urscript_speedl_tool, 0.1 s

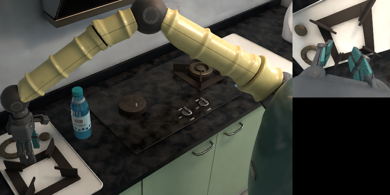R -398 948 892, 0 100 -1, 4 -1 -100, 57. Base. Camera 1040, 0 62 78, 100 0 0

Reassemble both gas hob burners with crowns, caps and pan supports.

speedl(in_tool([-0.112, -0.164, 0.006, 0.03, 0.03, 0.69]), a=5)
rq_move(125)
set_base([0.000, 0.000, 0.00])
